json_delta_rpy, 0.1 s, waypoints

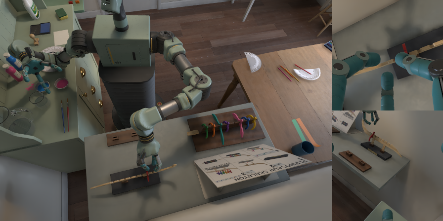R 266 -363 260, 74 67 -7, 65 -74 -18, 142, tips 0 -82 147, 71 41 147, -71 41 147. L 667 140 191, 57 12 -81, 28 -96 5, 24, tips 0 20 146, 17 -10 146, -17 -10 146. Base. Camera 796 158 1017, -43 6 -90, 3 100 5

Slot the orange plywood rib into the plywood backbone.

{"right": {"position": {"x": 0.0, "y": 1.2, "z": 0.4}, "rotation": {"roll": -0.1, "pitch": -0.1, "yaw": 0.0}}, "left": {"position": {"x": -56.8, "y": 92.0, "z": 10.0}, "rotation": {"roll": -0.1, "pitch": 0.4, "yaw": 0.4}, "thumb": {"thumb_x": 0.0, "thumb_y": -0.4, "thumb_z": 0.0}, "index": {"index_x": 0.1, "index_y": -0.2, "index_z": 0.0}, "middle": {"middle_x": -0.6, "middle_y": 0.0, "middle_z": 0.0}}, "base": {"forward": 0.0, "left": -0.5, "turn_left": 0.0}}
